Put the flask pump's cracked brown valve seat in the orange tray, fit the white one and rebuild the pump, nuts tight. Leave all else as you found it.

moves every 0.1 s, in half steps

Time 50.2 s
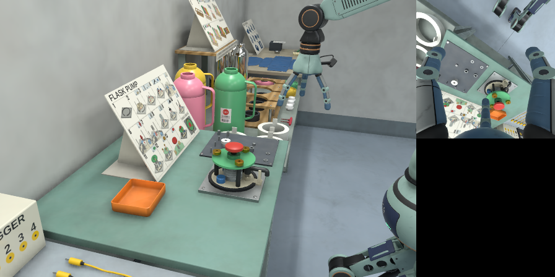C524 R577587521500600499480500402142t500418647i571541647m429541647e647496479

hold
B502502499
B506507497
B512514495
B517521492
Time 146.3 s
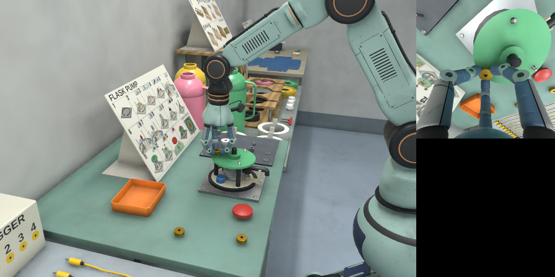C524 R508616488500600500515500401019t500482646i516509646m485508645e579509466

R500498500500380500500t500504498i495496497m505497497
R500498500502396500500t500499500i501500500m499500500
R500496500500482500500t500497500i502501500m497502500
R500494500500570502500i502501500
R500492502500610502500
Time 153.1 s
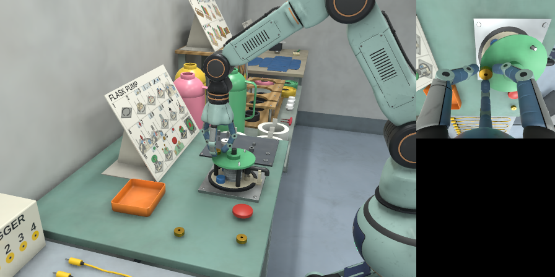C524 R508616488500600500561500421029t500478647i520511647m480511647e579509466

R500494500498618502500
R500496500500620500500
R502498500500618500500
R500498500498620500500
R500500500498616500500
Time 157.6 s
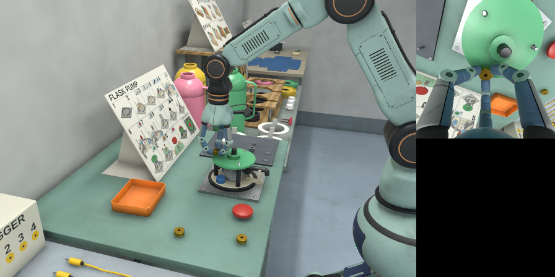C524 R508616488500600500483500402020t500482646i516509646m485509647e579509466

R500498500502382500500
R500500500502380498500t500508497i490493495m511495495
R500500500500382498500t500503499i497498498m504498498
R500498500500400500500t500499500i501501500m499501500
R500496500500482502500t500497500i503501500m497502500
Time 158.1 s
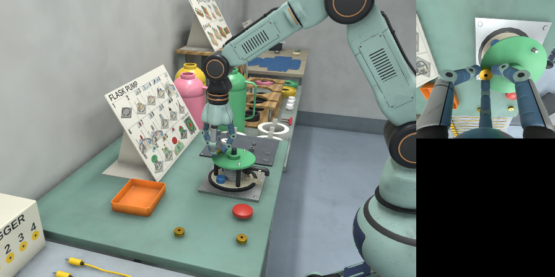C524 R508616488500600500578500437022t500481647i517510647m483509647e579509466

R502496500500570500500t500496500i503501500m497502500
R500494500500610500500
R500494500500618500500t500499500
R500494500498618500500
R500498500498618502500
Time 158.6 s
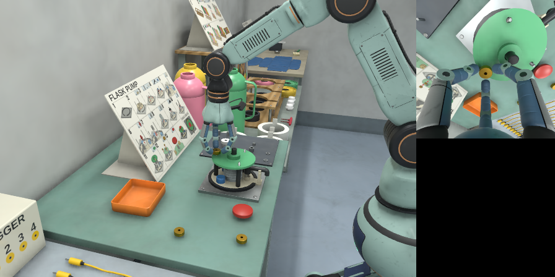C524 R508614488500600500499500400029t500478647i519511647m481511647e580509466

R500500500500618502500t500499500
R500500500500618500500
R500500500498618500500
R500500500498618500500
R500500500498618500500
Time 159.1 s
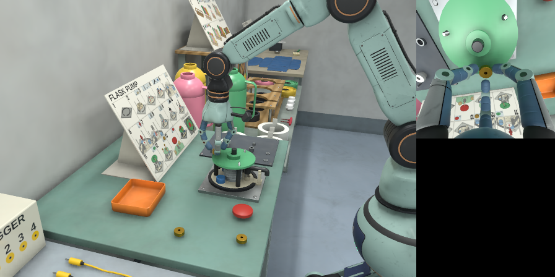C524 R508614488500600500410500457029t500477647i520511647m480511647e580509466

R500500500500616500500
R500500500500616500500
R500500500500616502500
R500500500498620502500
R500500500498618502500
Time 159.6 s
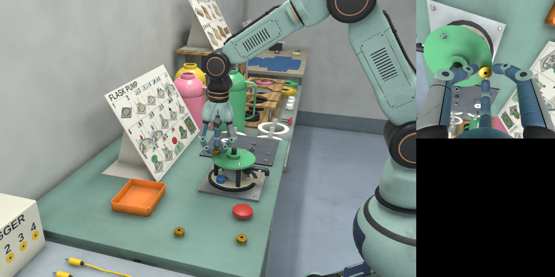C524 R508614488500600500422500562029t500477647i520511647m480511647e580509466

R500500500500618500500
R500500500500618500500
R500500500498616502500
R502500500498618502500
R502502500500618500500
